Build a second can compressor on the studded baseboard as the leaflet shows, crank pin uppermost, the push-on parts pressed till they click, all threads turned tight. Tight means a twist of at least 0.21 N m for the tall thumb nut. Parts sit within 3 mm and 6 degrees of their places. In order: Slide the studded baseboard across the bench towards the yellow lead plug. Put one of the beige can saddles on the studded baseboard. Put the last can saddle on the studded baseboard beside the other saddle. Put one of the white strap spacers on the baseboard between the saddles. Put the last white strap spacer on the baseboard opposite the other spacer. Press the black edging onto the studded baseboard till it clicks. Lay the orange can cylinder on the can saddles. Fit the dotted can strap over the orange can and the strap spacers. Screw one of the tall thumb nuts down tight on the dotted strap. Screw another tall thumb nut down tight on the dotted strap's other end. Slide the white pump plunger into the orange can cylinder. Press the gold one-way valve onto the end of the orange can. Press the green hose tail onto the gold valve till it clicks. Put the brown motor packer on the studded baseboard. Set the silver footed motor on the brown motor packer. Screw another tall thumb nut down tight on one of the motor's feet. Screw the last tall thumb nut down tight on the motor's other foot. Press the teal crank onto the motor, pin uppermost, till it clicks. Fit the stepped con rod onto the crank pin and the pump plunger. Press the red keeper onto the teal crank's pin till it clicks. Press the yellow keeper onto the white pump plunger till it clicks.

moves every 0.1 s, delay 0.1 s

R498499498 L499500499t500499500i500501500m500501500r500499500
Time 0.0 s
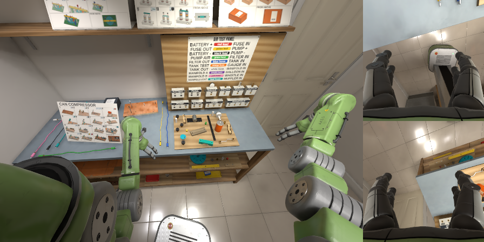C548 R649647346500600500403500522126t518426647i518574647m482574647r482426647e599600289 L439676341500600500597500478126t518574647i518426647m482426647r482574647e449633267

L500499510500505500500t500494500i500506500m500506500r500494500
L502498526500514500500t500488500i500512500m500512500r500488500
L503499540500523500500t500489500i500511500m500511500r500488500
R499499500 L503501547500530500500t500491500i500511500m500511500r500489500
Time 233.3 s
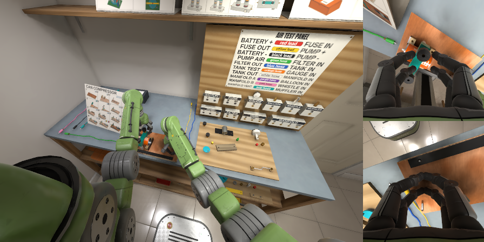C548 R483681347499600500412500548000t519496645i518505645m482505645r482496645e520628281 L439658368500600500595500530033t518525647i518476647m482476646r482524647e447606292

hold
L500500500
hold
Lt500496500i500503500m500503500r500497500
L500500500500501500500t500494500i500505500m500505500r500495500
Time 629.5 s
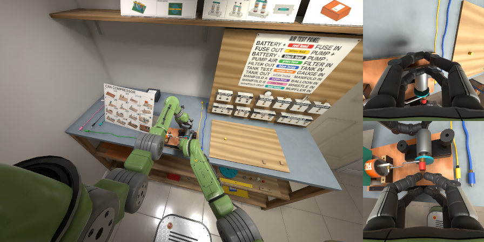C548 R502680358490581558595525482000t518493644i518506644m482507643r482494643e539630250 L509678394543590508589459480000t518506643i518495643m482497641r482507643e465613314

R500499499t500518489i500474483m500474483r500526483 Lr500503501
Rt500511494i500483491m500483491r500517491
Rt500504498i500492497m500492497r500507497 Lt500492496i500512494m500504498r500488494
Rt500497501i500502502m500502502r500497502 Lt500481490i500527483m500517489r500475484
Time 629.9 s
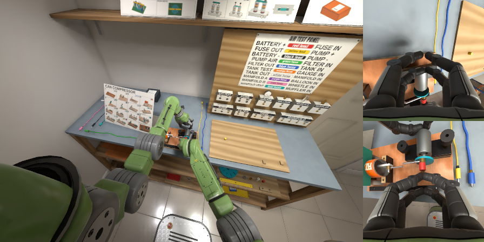C548 R502680358490581558595525482000t518494643i518505643m482505643r482495642e538630250 L509678394543590508589459480001t518509644i518492645m482497641r482511645e465613314

Rt500496501i500504502m500504502r500496502 Lt500477486i500532477m500524482r500468477
Lt500483491i500524485m500517489r500477485
Rt500503499i500497498m500496498r500504498 Lt500491495i500515492m500507496r500486493
Rt500514493i500481489m500480489r500520489 Lt500498499i500505498m500499501r500495499
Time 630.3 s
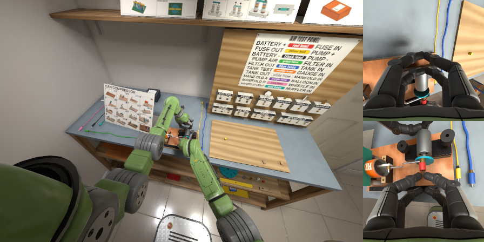C548 R502680358490581558595525481002t518490644i518508645m482509644r482492644e539630250 L509678394543590508589459480000t518506643i518496643m482498639r482508642e465613313

Rt500523487i500469479m500468479r500532479 Lt500504502i500497502m500491505r500504503
Rt500520488i500472481m500471481r500528481 Li500496502
Rt500513493i500481489m500480489r500519489 Li500497501
Rt500505497i500490495m500490495r500510495 Lt500492496i500512494m500504498r500489494
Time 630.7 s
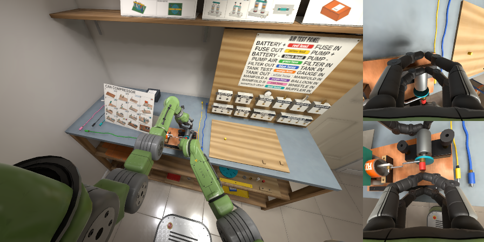C548 R502680358490581558595525482000t518495643i518504643m482505643r482495642e538630250 L509678394543590508589459480001t518509645i518493645m482496641r482511645e465613314

Rt500498500i500500501m500499500r500500501 Lt501481489i500527483m500518489r500474484
Rt500496501i500504502m500503501r500496502 Lt501477485i500532477m500525482r500467477
Rt500497501m500503501 Lt500483490i500524484m500518489r500476485
Rt500502500i500498499m500497499r500503499 Lt500490495i500514492m500508496r500485493
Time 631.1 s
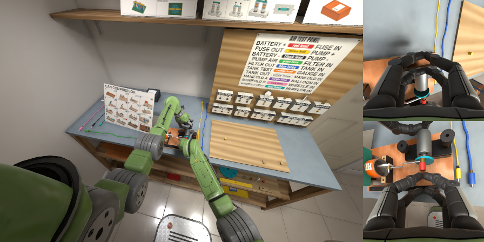C548 R502680358490581558595525481000t518491644i518507644m482508644r482493644e539630250 L509678394543590508589459480000t519506643i518496643m482498639r482507642e465613313

Rt500513494i500482490m500481490r500519490 Lt500498499i500505498m500499501r500495498
Rt500523487i500469479m500469479r500531479 Lt500504501i500496502m500491504r500504502
Rt500520488i500473481m500472481r500528480 Lm500491504
Rt500512493i500482489m500481489r500519488 Lt500502501
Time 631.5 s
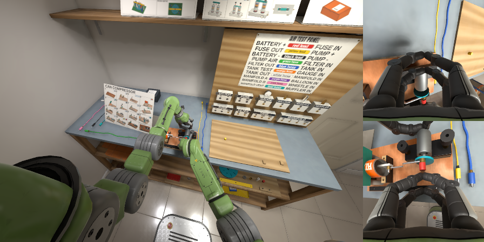C548 R502680358490581558595525482000t518494643i518504643m482505643r482495643e538630250 L509678394543590508589459480000t518509643i518494644m482497640r482510644e465613314

Rt500505497i500491495m500490495r500510495 Lt500491497i500511495m500503499r500489495
Rt500498500i500501500m500500501r500500501 Lt500480491i500526484m500518490r500474485
Rt500496502i500505503m500504502r500496502 Lt500477486i500532477m500525483r500468478
Rt500497501i500504502 Lt500484490i500524484m500518489r500476485
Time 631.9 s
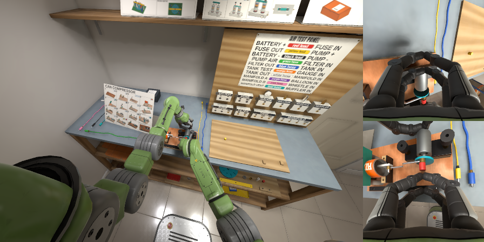C548 R502680358490581558595525482000t518492643i518505643m482506644r482494644e539630250 L509678394543590508589459480000t518505643i518495644m482497640r482508643e465613314

Rt501500500i500499500m500499499r500501499 Lt500491495i500515492m500509496r500485493
Rt500512494i500483490m500483490r500518490 Lt500498499i500506497m500499501r500495498
Rt500522488i500470480m500470480r500531480 Lt500504502i500497502m500491505r500504503
Rt500521488i500472481m500471481r500529480 Lt500504501r500503502
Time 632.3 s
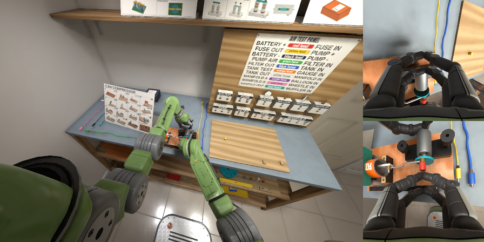C548 R502680358490581558595525482000t518493643i518504643m482506643r482495643e539630250 L509678394543590508589459480000t518506643i518495644m482497640r482508643e465613314

Rt500513493i500481489m500480489r500520488 Lm500492504
Rt500506497i500490496m500490495r500510495 Lt500493497i500510495m500502499r500490495
Rt500499500i500500501m500499500r500501500 Lt500481491i500525484m500515490r500476485
Rt500495501i500505502m500504502r500496502 Lt500476486i500532476m500523482r500469477
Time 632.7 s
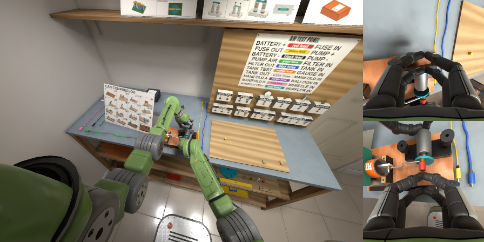C548 R502680358490581558595525482000t518494643i518505643m482506643r482495643e538630250 L509678394543590508589459480000t518507643i518495644m482497641r482509644e465613314

Lt500483490i500524484m500517488r500477485
Rt500500499i500501500m500499500r500500499 Lt500491494i500516491m500508496r500486493
Rt500513494i500483490m500483490r500517490 Lt500498498i500506497m500499501r500495498
Rt500523488i500470480m500470480r500530480 Lt500504501i500497502m500491505r500504503
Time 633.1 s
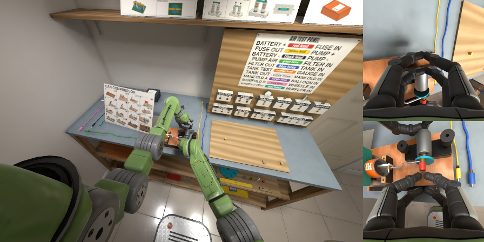C548 R502680358490581558595525482001t518491643i518507644m482507644r482493644e539630250 L509678394543590508589459480000t518506643i518495644m482497639r482507642e465613313

Rt500520489i500472481m500471480r500529481 Li500496502
Rt500512494i500481489m500480489r500519489
Rt500505497i500490495m500489495r500510495 Lt500493497i500510495m500502499r500490495
Rt500498501i500500501m500499501r500500501 Lt500482491i500525484m500517490r500475485
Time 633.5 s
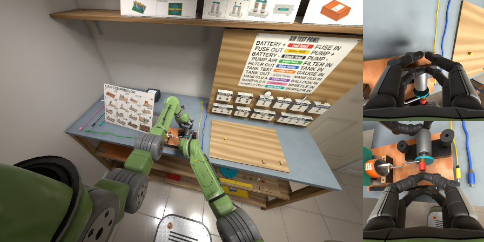C548 R502680358490581558595525482000t518495643i518505643m482506642r482495642e538630250 L509678394543590508589459480001t518509644i518492645m482496640r482511645e465613314

Rt500495502i500505503m500504502r500495503 Lt500477486i500532476m500525483r500468477
Lt500484491i500524484m500518489r500474484
Rt500499500i500500499m500499499r500501499 Lt500491495i500515492m500508496r500485493
Rt500512494i500483490m500483490r500518490 Lt500498499i500505498m500499501r500495498
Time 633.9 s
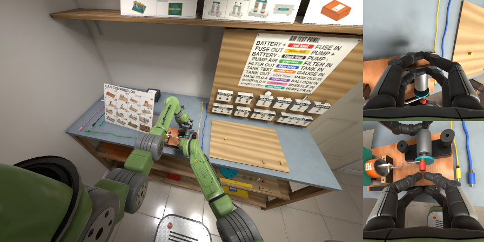C548 R502680358490581558595525482003t519490644i518509645m482509644r482491645e539630250 L509678394543590508589459480000t518505643i518496643m482498639r482508643e465613314

Rt500522488i500469480m500470480r500531480 Lt500504501i500497502m500491505r500503502
Rt500522487i500471480m500470479r500530479 Li500497502r500503502
Rt500515491i500479487m500477486r500522486
Rt500508496i500488494m500486493r500513493 Lt500492497i500512494m500503498r500489494
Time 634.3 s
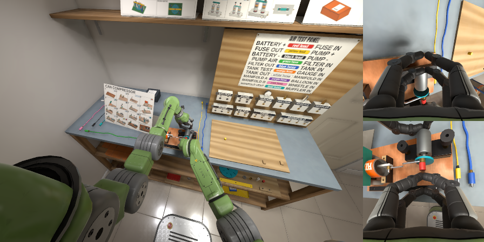C548 R502680358490581558595525482000t519494643i518504642m482505642r482496642e538630250 L509678394543590508589459480000t518509644i518493645m482496641r482511645e465613314

Rt500501499i500497499m500496498r500504498 Lt500481491i500526483m500516489r500475484
Rt500495501i500506503m500504502r500495502 Lt500477486i500532476m500523482r500469477
Rm500504502 Lt500484491i500523485m500515490r500478486
Rt500497501 Lt500492495i500514492m500506497r500488494
